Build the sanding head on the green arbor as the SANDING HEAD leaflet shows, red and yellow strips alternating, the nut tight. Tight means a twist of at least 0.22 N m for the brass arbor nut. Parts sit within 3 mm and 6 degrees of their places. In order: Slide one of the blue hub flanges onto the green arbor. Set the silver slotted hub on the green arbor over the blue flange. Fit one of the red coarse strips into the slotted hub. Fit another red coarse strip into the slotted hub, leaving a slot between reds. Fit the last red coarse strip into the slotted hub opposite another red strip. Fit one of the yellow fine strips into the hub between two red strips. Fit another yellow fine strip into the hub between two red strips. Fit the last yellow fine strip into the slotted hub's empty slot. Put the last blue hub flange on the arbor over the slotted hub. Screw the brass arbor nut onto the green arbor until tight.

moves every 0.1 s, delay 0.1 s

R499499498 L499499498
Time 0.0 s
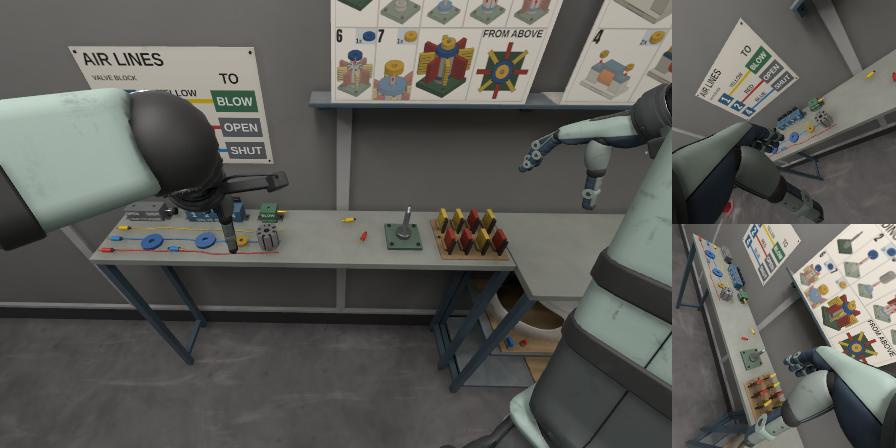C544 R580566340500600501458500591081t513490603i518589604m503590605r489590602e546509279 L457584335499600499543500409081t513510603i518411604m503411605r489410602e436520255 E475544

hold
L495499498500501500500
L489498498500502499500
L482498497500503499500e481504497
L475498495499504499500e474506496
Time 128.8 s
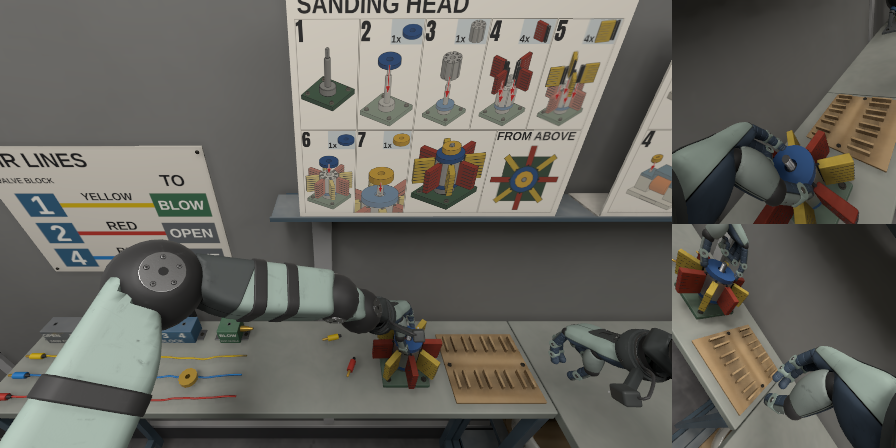C535 R600626323500600500482500598015t513525605i519553605m506553605r492534556e597526253 L537640345536592485462500408034t513493605i512430605m505463553r492464546e454559305 E500535

L499500499
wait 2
Lt500489499i501511499
Lt499500500i500501500
Lt500501500i500499500
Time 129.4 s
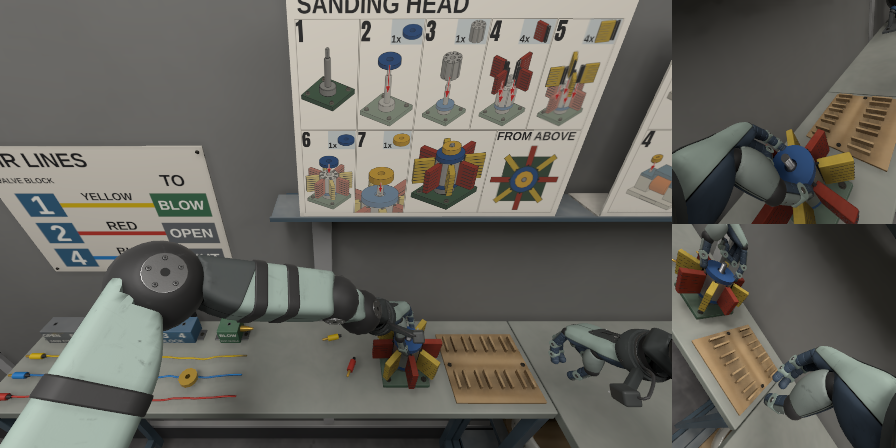C535 R600626323500600500482500598015t513525605i519553605m506553605r492534556e597526253 L537641345536592485462500408035t513493605i512430605m505463553r492464546e454559305 E500535

L499498499
L497492500t501500500
L493484501t500501500i500499500
L486478501500500501500t500504500i500495500
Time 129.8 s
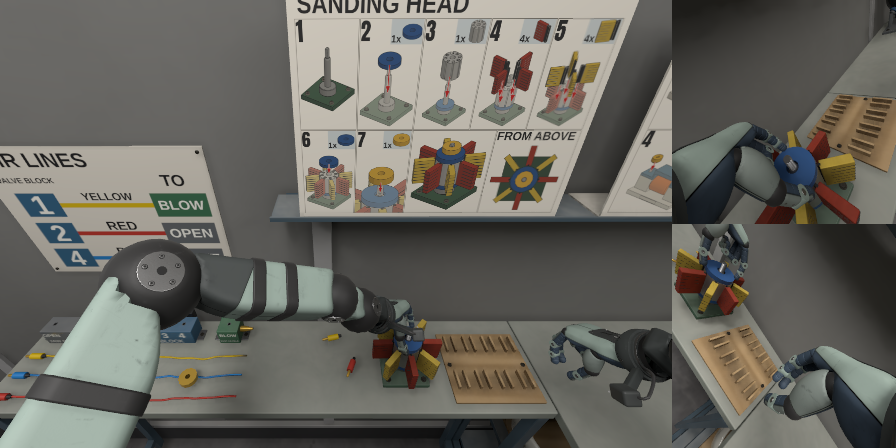C535 R600626323500600500482500598015t513525605i519553605m506553605r492534556e597526253 L536639345537592485462500408037t513495605i512428605m505463553r492464546e454559305 E500535

L479477501t499508500i500491500m500501504r500501504
L469480499501501502500i500492500m500500505e474486495
L459485498501501504500m500499506r500501504
L450492496502502505500m500500505r500501505
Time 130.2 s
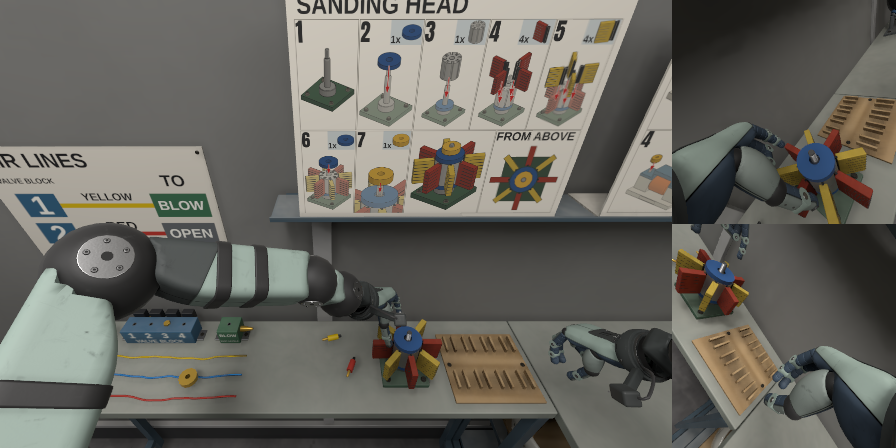C535 R600626323500600500482500598015t513525605i519553605m506553605r492534556e597526253 L526630346534593485461499408049t512503605i512419605m505463557r492465550e446552303 E500535

L444499495503502505500m500501504
L439504493503502505500m500501503r500501504
L436506493503502506500
L435507493503502507500e455500482
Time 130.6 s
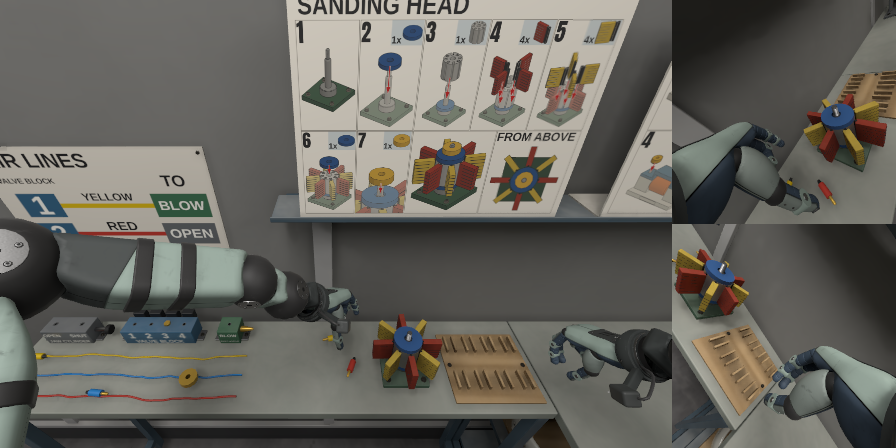C535 R600626323500600500482500598015t513525605i519553605m506553605r492534556e597526253 L502631343527596488459500409049t512503605i512419605m505464562r492466555e429547298 E500535

L434507493503502507500
L433508493503502506500
L433508493503503506500
L433508493503503506500
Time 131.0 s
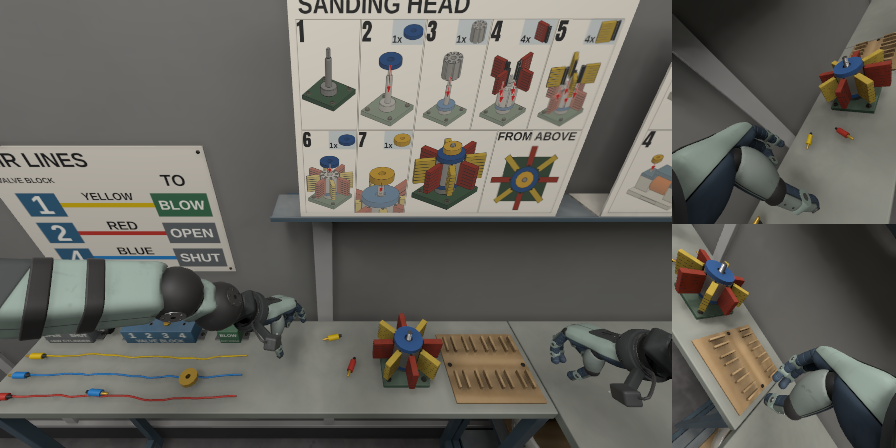C535 R600626323500600500482500598015t513525605i519553605m506553605r492534556e598526253 L474634341518598492456500410049t512503605i512419605m505464562r492466556e410547288 E500535

L434508493503502507500
L434508493503502507500e464513467
L434508493503502507500e466516466
L437509493503502506500
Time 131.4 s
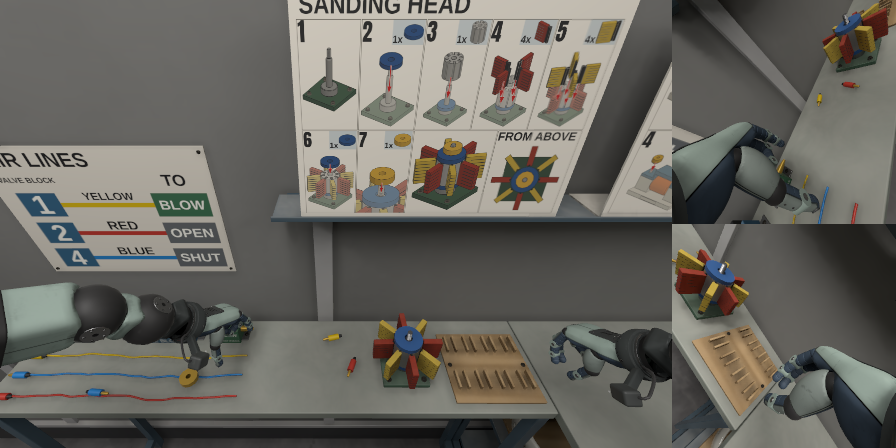C535 R600626323500600500482500598015t513525605i519553605m506553605r492534556e598526253 L446637338508600496453500412049t512503605i512419605m505464562r492466556e393551275 E500535

L441511493503502506500
L452516495502501505500
L466521496502501503500
L481526498501501502500
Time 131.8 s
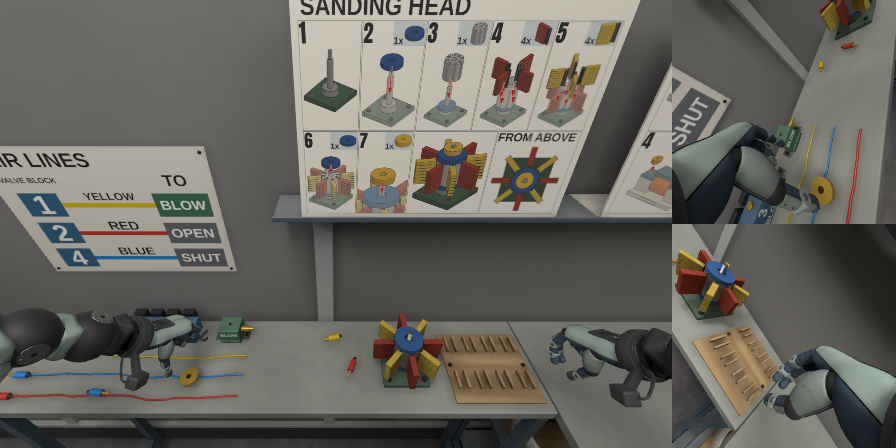C535 R601626323500600500482500598015t513525605i519553605m506553605r492534556e598526254 L424644336501600499451500413049t512503605i512419605m505464562r492466556e383559262 E500535

L491529499
L497527499
L500522499
L500512499
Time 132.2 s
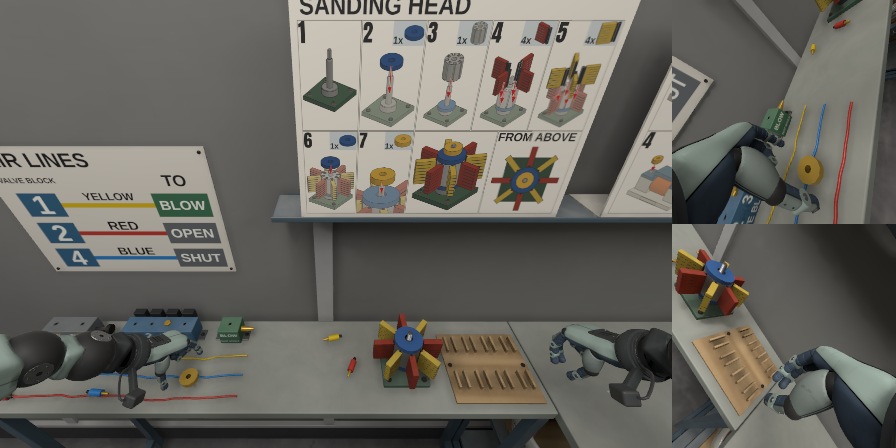C535 R601626323500600500482500598015t513525605i519553605m506553605r492534556e598526253 L420655335500600499450500413049t512503605i512419605m505464562r492466556e382564263 E500535

hold
hold
hold
hold
hold
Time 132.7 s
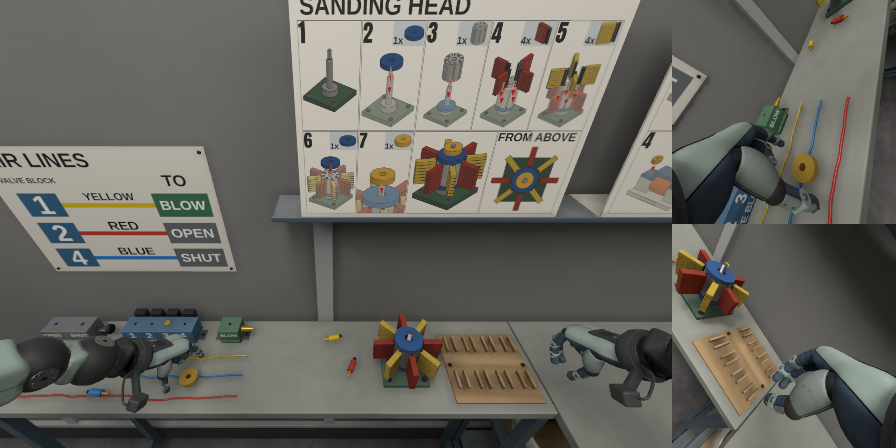C535 R601626323500600500482500598015t513525605i519553605m506553605r492534556e598526253 L420657335500600500450500413049t512503605i512419605m505464562r492466556e382565265 E500535

L501499500
hold
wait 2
L500503498t500497500i500503500
L500507498t500493500i500507500
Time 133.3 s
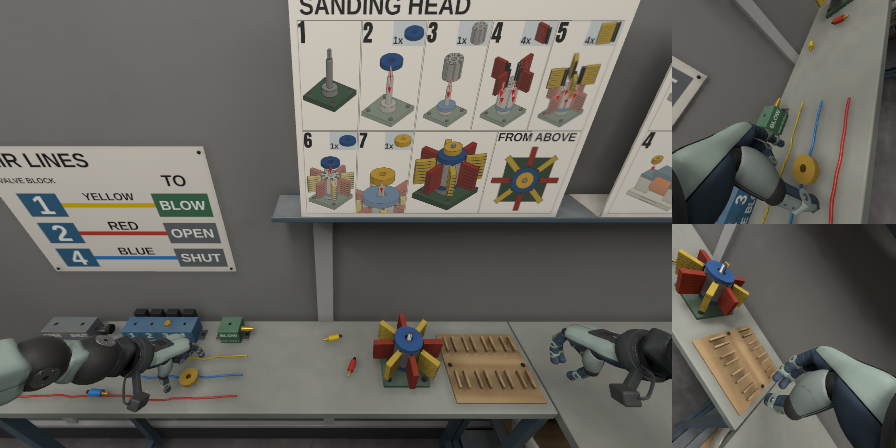C535 R601626323500600500482500598015t513525605i519553605m506553605r492534556e598526253 L420657336500600500450500413049t512503605i512419605m505464562r492466556e382565265 E500535

L500510498t500491500i500509500
L501511499t500496500i500504500
L501511499t500497500i500504500
L500509499t500497500
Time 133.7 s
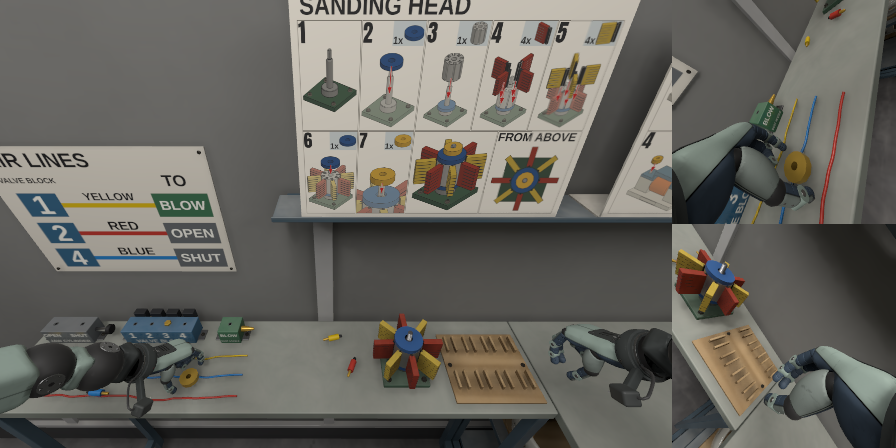C535 R601626323500600500482500598015t513525605i519553605m506553605r492534556e598526253 L420662335500600500450500413038t512495605i512427605m505464562r492466556e382567267 E500535

hold
L500501499t500499500i500503500
Lt501492500i501510500m500500499r500500498
Lt500499500i501500500m500499500r499500500
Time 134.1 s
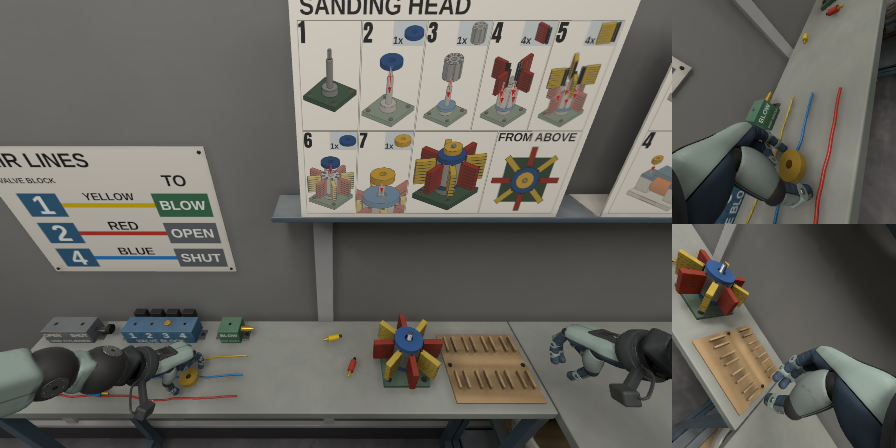C535 R601626323500600500482500598015t513525605i519553605m506553605r492534556e598526253 L420664335500600500450500413033t512493605i512431605m505464562r492466556e383568268 E500535

Lt500501500i501500500
Lt500500499i500501500m500500501r500500501
Lt500495500i499507500
Lt500491500i499510500
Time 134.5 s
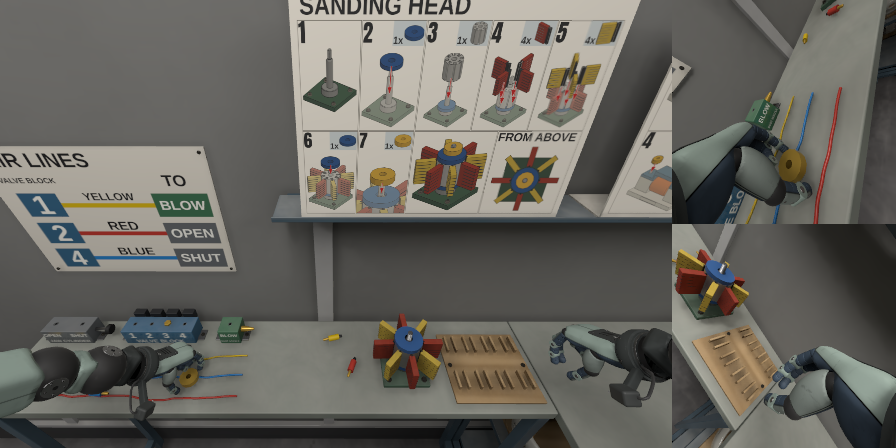C535 R601626323500600500482500598015t513525605i519553605m506553605r492534556e598526253 L420664335500600500450500413029t513490604i513434606m505463562r491466556e383568268 E500535

Lt500489500i500505500
Lt500499500
Lt500496499i501506498m500500499r500500499
Lt501491498i502513497m500500497r500500497
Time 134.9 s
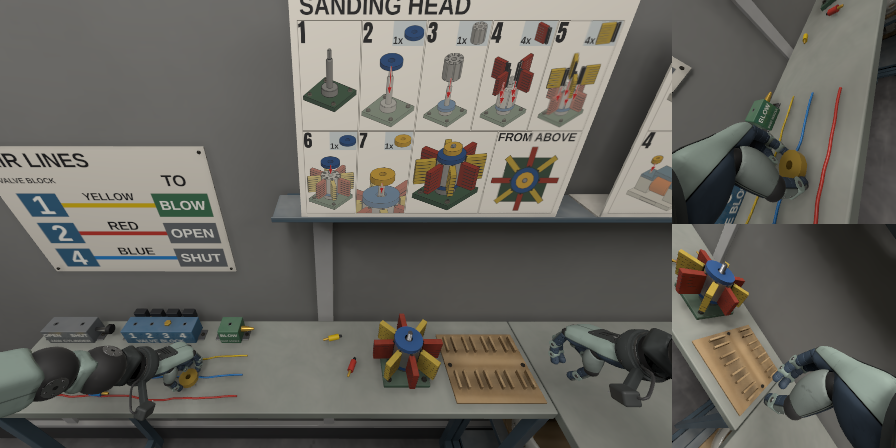C535 R601626323500600500482500598015t513525605i519553605m506553605r492534556e598526253 L420664335500600500450500413021t513484605i513439606m505463563r492466556e383568268 E500535

L500498499t501487497i501514496
L500492499i501512497m500500497
L500484499t501485497i501514497m500500497r500500498e497496492
L501474499i502514497r500500498
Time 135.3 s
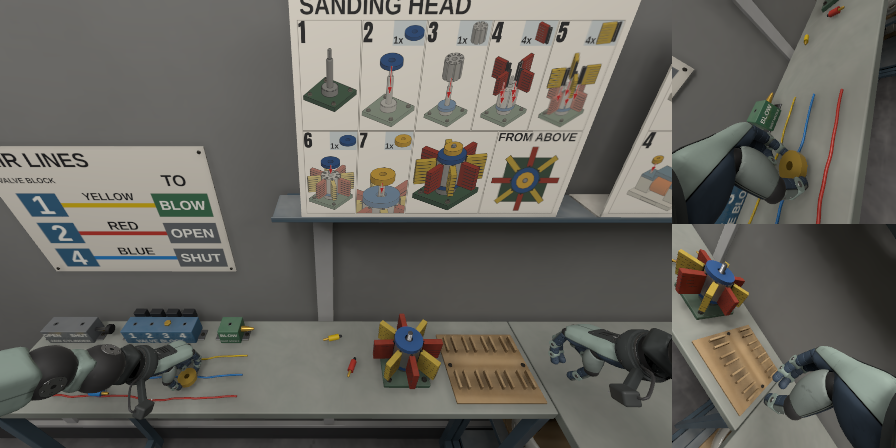C535 R601626323500600500482500598015t513525605i519553605m506553605r492534556e598526253 L420662335500600500450500413019t513484604i512441605m505463559r492466553e383567268 E500535

L503467499m500500497r500500498
L510465499500499501500
L519467501t501486497m500500497r500500498
L531474502500498500500
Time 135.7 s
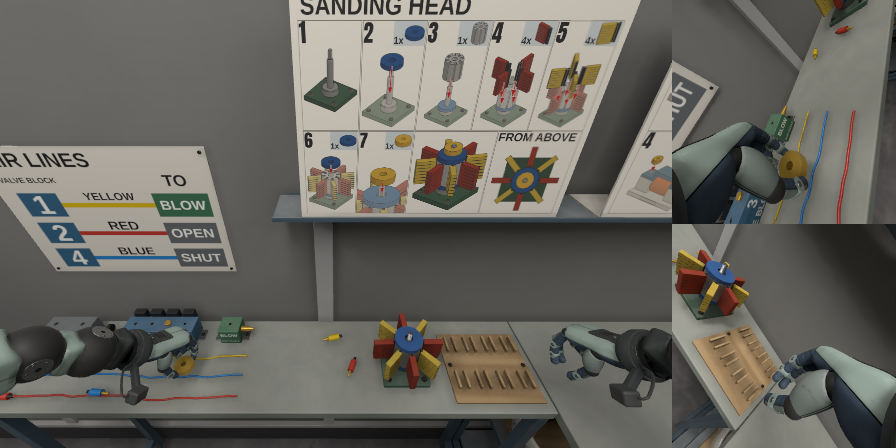C535 R601626323500600500482500598015t513525605i519553605m506553605r492534556e598526254 L423649336500600500451500413019t513484604i513441605m505463556r492466550e382563263 E500535

L541481502500497500500
L549487503500497500500m500499498r500499498
L554489503500497500500
L555490503500497499500e534483533
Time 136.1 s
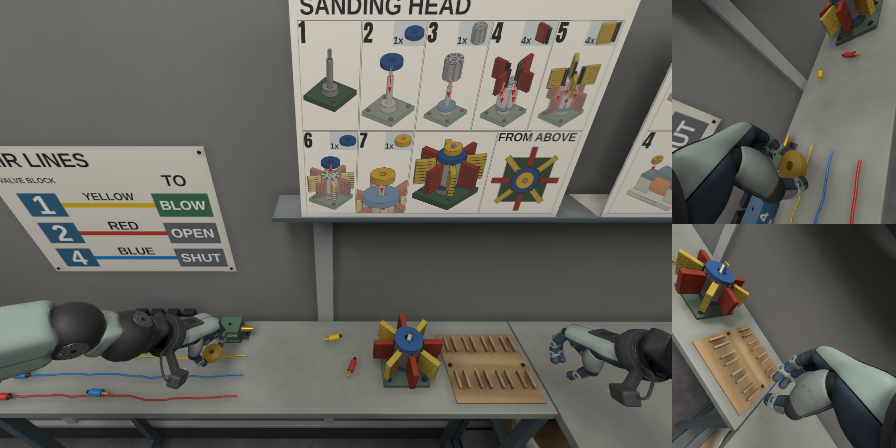C535 R601626323500600500482500598015t513525605i519553605m506553605r492534556e598526253 L441642337499600500455500411019t513484604i513441605m505463553r492466548e389554270 E500535

L555490503500497499500e538485532
L554490503500497499500r500499499e543485531
L554490502500496500500e547484528
L554490502500496500500
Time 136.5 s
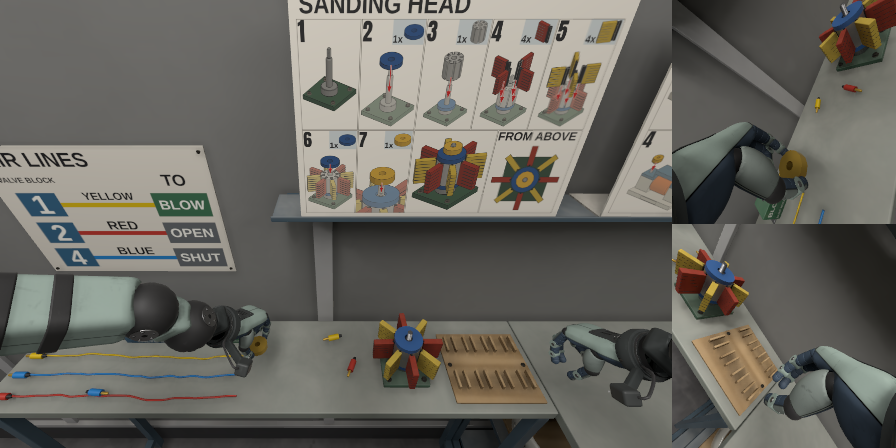C535 R601626323500600500482500598015t513525605i519553605m506553605r492534556e598526253 L464638339500600500459500409019t513484604i513441605m505462553r492465547e405546284 E500535

L554490503501497499500
L554489503501497499500
L553489503500496500500
L553490502500496500500
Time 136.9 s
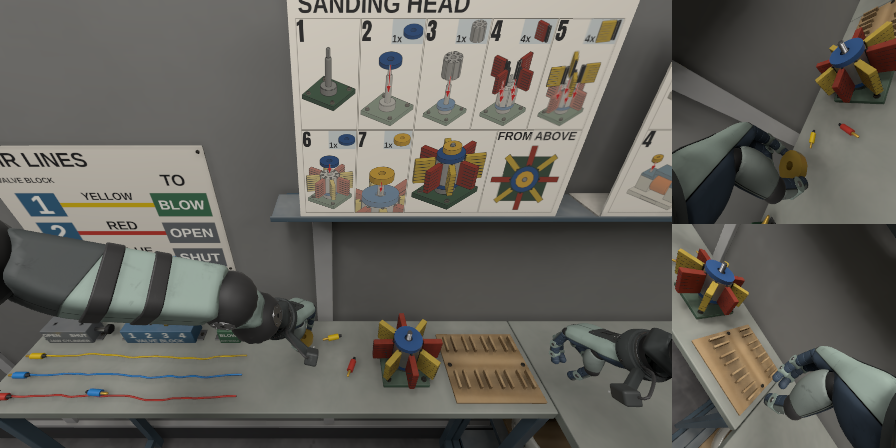C535 R600626323500600500482500598015t513525605i519553605m506553605r492534556e597526253 L487633341500600500464500407019t513484604i513441605m505462553r492464547e426541293 E500535

L553491502500497500500
L552491503500497499500e548504505
L550491503500496499500e546507503
L548493503e546509501
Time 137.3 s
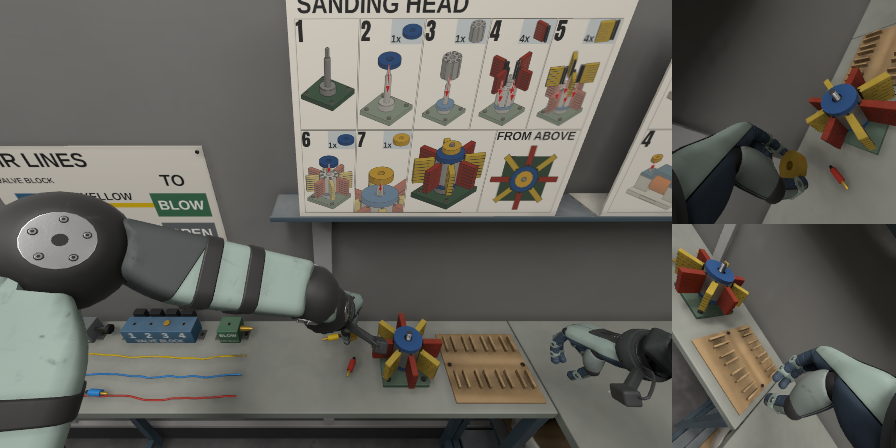C535 R600626323500600500482500598015t513525605i519553605m506553605r492534556e597526253 L506630343500600500468500405019t513484604i513441605m505462553r492464547e448540296 E500535

L546496502501497500500e545511499
L543499502501497500500
L538501501500497500500
L531502501
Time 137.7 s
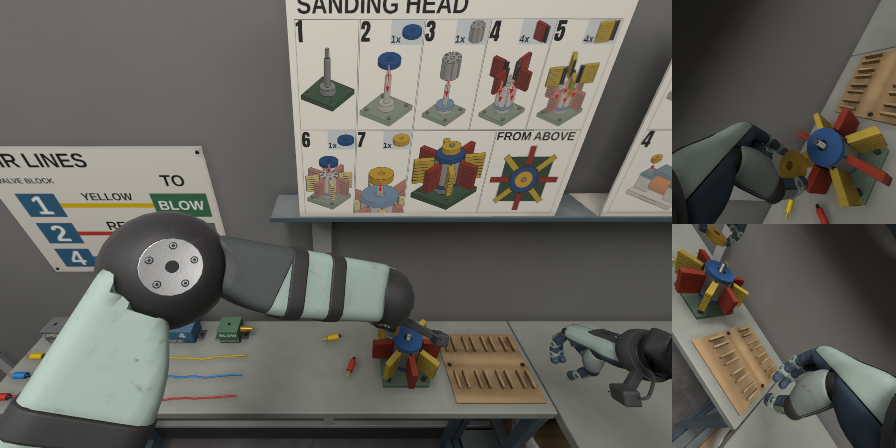C535 R600626323500600500482500598015t513525605i519553605m506553605r492534556e597526253 L528629345500600501473500404019t513484604i513441605m505462553r492464547e467544295 E500535

L523502501500499499500e522514499
L512500500e511510501
Le504506502
hold
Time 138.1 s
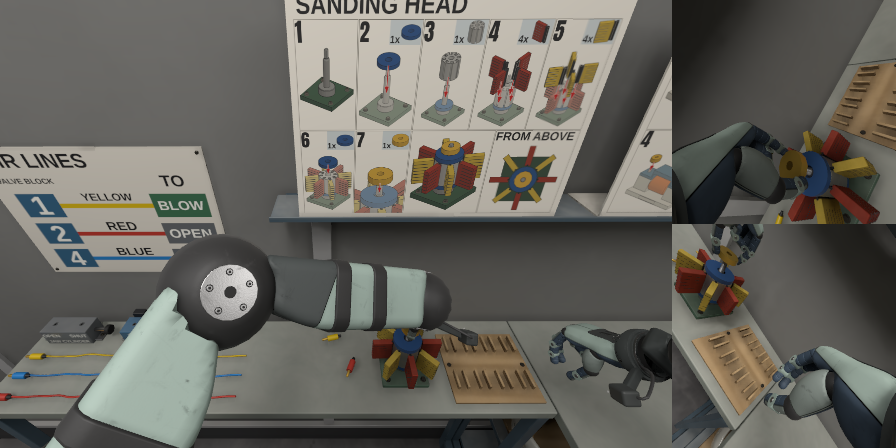C535 R600626323500600500482500598015t513525605i519553605m506553605r492534556e597526253 L537630345500600500474500403019t513484604i513441605m505462553r492464547e476549294 E500535

hold
hold
hold
L498499500
L497499500
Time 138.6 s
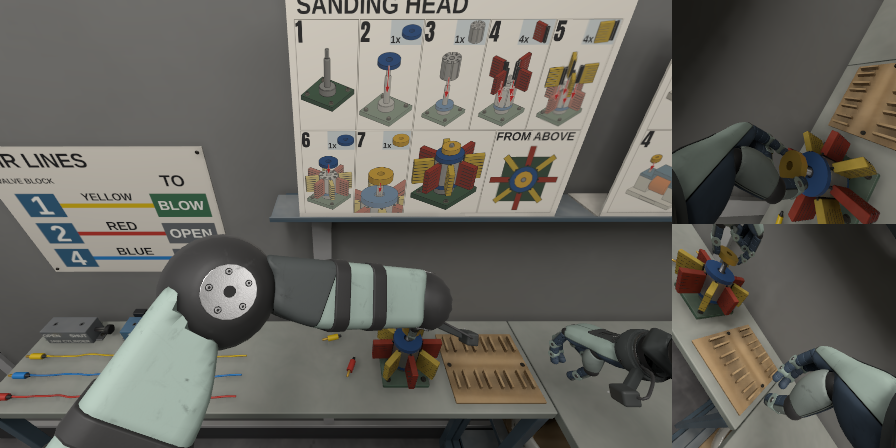C535 R600626323500600500482500598015t513525605i519553605m506553605r492534556e597526253 L537630345500600500474500403019t513484604i513441605m505462553r492464547e476549295 E500535

hold
hold
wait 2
L499501499
L499504499501499501500
